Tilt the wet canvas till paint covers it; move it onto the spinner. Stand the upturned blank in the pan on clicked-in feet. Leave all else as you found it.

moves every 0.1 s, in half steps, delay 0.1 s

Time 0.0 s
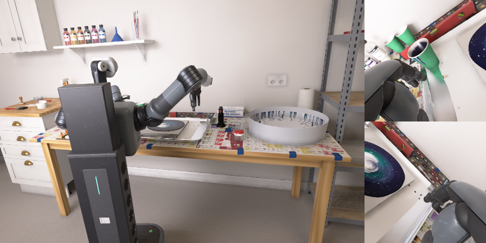C518 R514596609500600500505500600096t517487622i529606624m506607625r482607621e508534498 L390614652500600501495501400096t517513622i529394623m506393625r482393621e312601590

hold
R500496500 L500498500
R500490500e500490500 L500490500e500490500
R500480500e500478500 L500478500e500478500
R500470500e500468500 L500468500e500468500
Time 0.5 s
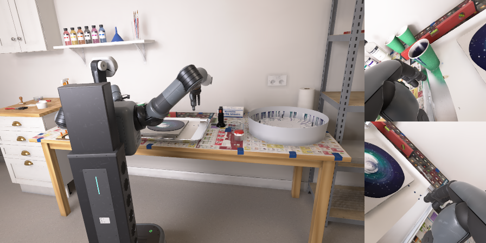C518 R514595609500600500505500600096t517487622i529606624m506607625r482607621e508534498 L390612652500600501495501400096t517513622i529394623m506393625r482393621e312600590

R498460499e500462500 L500462500e500462500
R500452500e498458499 L500454500e502458501
R500448500e498458499 L500448497e502456501
R500454500e500458500 L500452497e502456501
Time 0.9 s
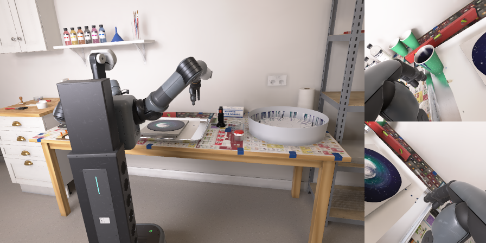C518 R514585609500600500505500600096t517487622i529606624m506607625r482607621e507526498 L390603652500600501496501400096t517513622i529394623m506393625r482393621e312592590

R500460500e500458500 L500458500e500458500
R500462500e500460500 L499462502e500460500
R500460500e500462500 L500460500e500460500
R500460500e500462500 L500460500e500460500
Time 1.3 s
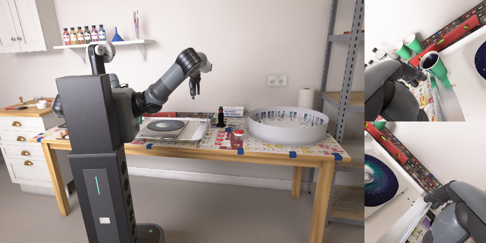C518 R514576609500600500505500600096t517487622i529606624m506607625r482607621e507517498 L390594652500600501495501400096t517513622i529394623m506393625r482393621e312583590

R498462499e500460500 L500462500e500462500
R498460499e500460500 L500460500e500460500
R500460500e500460500 L500460500e500460500
R500458500e500460500 L500460500e500460500
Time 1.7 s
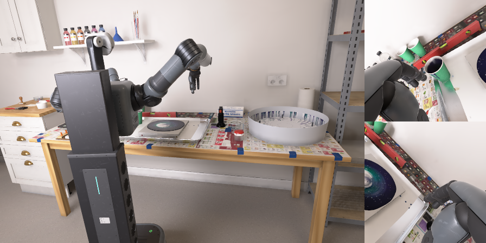C518 R514567609500600500505500600096t517487622i529606624m506607625r482607621e507508498 L390585652500600501495501400096t517513622i529394623m506393625r482393621e312574591

R500460500e500460500 L500462500e500460500
R500460500e500460500 L500460500e500460500
R500460500e500460500 L500458500e500460500
R500458500e500460500 L500458500e500460500
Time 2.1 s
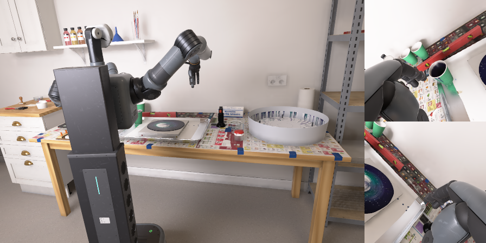C518 R514558609500600500505500600096t517487622i529606624m506607625r482607621e507499498 L390576652500600501495501400096t517513622i529394623m506393625r482393621e312565591

R500462500e500460500 L498462499e500462500
R500464500e500460500 L498464499e498462499
R500464500e500460500 L500462500e500462500
R500462500e500462500 L500462500e500462500
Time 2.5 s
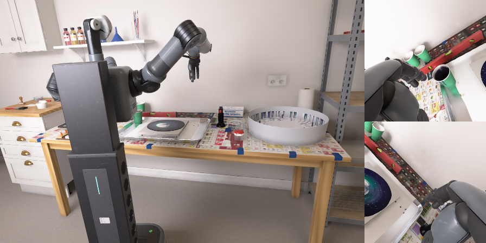C518 R514550609500600500505500600096t517487622i529606624m506607625r482607621e507490498 L389567652500600501495501400096t517513622i529394623m506393625r482393621e312557590

R500460500e501462498 L500460500e500462500
R498462499e501460498 L500464500e498462499
R498470499e502460501 L500470500e497462497
R500480500e502470501 L500480500e497472497
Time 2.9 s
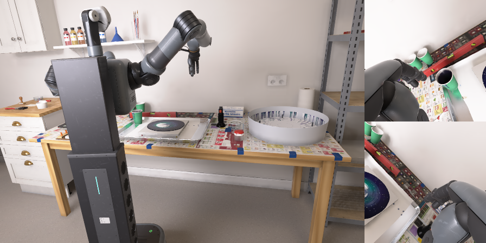C518 R514542609500600500505500600096t517487622i529606624m506607625r482607621e507482498 L390559652500600501495501400096t517513622i529394623m506393625r482393621e312548590

R500490500e502486501 L500490500
hold
hold
hold
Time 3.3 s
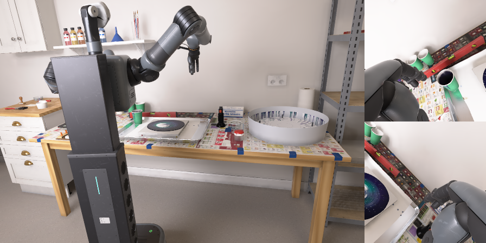C518 R514540609500600500505500600096t517487622i529606624m506607625r482607621e508478498 L390558652500600501495501400096t517513622i529394623m506393625r482393621e312544590

hold
B502500503
B508500514
B518501532
R498502509 L496504505 B525501545
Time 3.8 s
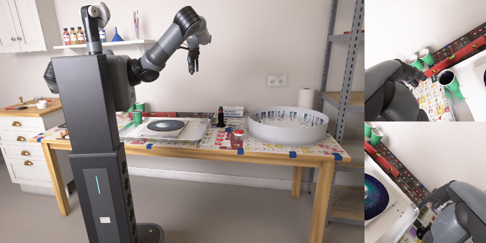C518 R513540611500600500504500600096t517487622i529606624m506607625r482607621e508478500 L388557652500600501497501400096t517513622i529394623m506393625r482393621e311544590

L494506511 B526501545
B518501530
B510500510
B512500488
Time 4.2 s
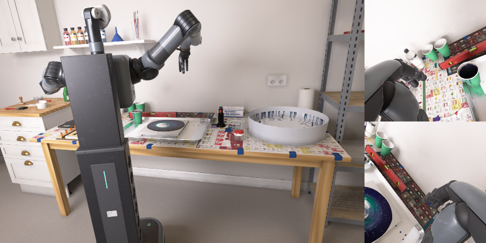C518 R498541637500600499491501600096t517487622i529606623m506607625r482607621e508478524 L369559662500600500509500400096t517513622i529394623m506393625r482393621e301544588

R510494482 B521499472
R507502501 L509500502 B527499467
R502508517 B522499477
R496506515 L496508515 B510500491
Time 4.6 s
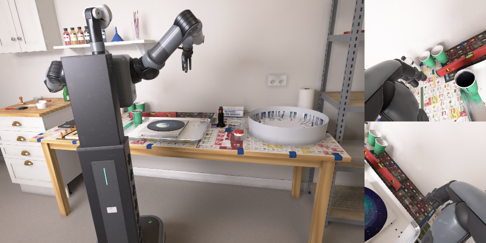C518 R506539634500600501497500600096t517487622i529606623m506607625r482607621e507478525 L379556667500600502503502400096t517513622i529394623m506393625r482393621e305544602

B501500490
R495488475 B499500475
R502490473 L502488476 B499500456
B499500441
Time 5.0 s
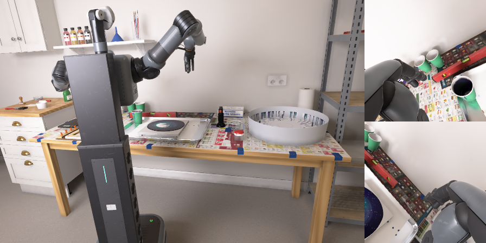C518 R510540635500600499502501600096t517487622i529606623m506607625r482607621e507478522 L384558674501600500498500400096t517513622i529394623m506393625r482393621e309544609

R510508510 L511506512 B500500433
B501500430
B501500432
B500500436
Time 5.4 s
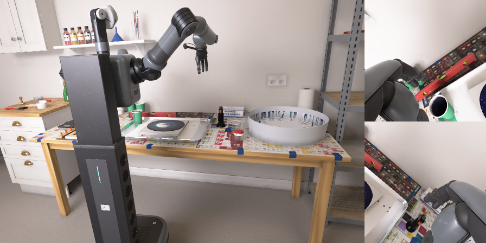C518 R530540612500600499521501598096t517487622i529606623m506607625r482607621e504478502 L414558674500600500479500402096t517513622i529394623m506393625r482393621e326544626

B499500445
B499500457
L499502504 B500500472
R498500509 L496504507 B501500489
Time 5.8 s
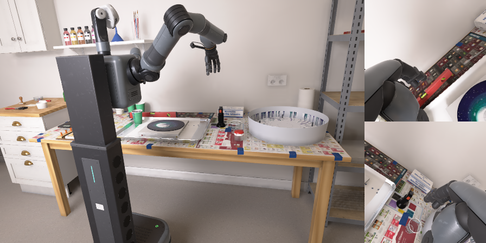C518 R541540587500600500537500593096t517487622i529606623m506607625r482607621e498478485 L438557668500600501463501407096t517513622i529394623m506393625r482393621e344544637

R495500509
hold
R498498499
L500498497
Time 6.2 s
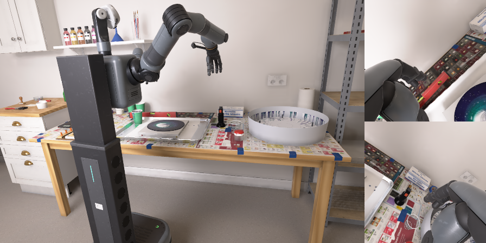C518 R542540586500600500539500592096t517487622i529606623m506607625r482607621e497478484 L440558669501600501461501408096t517513622i529394623m506393625r482393621e346544638

hold
hold
hold
hold
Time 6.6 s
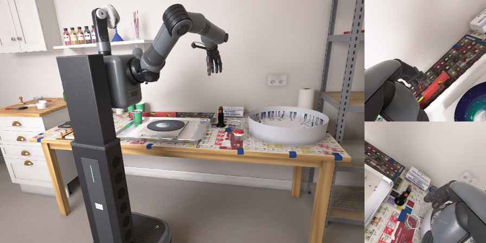C518 R542540585500600500539500592096t517487622i529606623m506607625r482607621e498478484 L440557669501600501461501408096t517513622i529394623m506393625r482393621e346544638

hold
hold
R499502504502498501500
R497504516506496502500
